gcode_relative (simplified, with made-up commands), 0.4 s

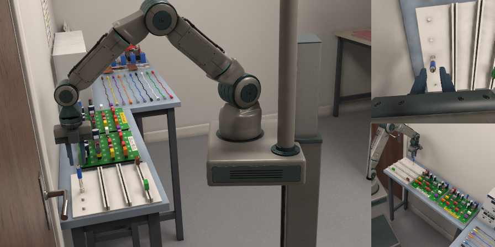R 575 205 121, 1 -1 -100, -95 -32 -1, 26. Base. Camera 104 1454 725, 9 -93 -36, -100 -7 -6

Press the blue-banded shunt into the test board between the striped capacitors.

G91 G1 X0.3 Y-0.8 Z-38.3 A0.2 B0.4 C0.5 S25.8
